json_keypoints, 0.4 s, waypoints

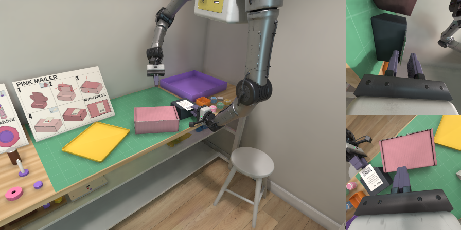R 265 -180 214, 12 61 -78, 98 -19 0, 0. L 69 -76 78, 27 -96 -2, 0 -2 100, 25. Base. Camera 557 866 664, -30 -80 -51, -94 34 3
{"right": {"points": [250.4, -253.8, 307.8, 254.7, -178.4, 214.0, 274.4, -182.2, 213.9]}, "left": {"points": [36.9, 39.6, 79.6, 68.8, -76.5, 100.2, 68.6, -75.7, 54.9]}, "base": [0.0, 0.0, 0.000]}

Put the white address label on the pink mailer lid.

{"right": {"points": [250.5, -253.7, 307.8, 254.8, -178.3, 214.0, 274.5, -182.2, 213.9]}, "left": {"points": [41.2, 25.2, 79.3, 73.0, -90.6, 87.4, 73.0, -90.3, 67.1]}}
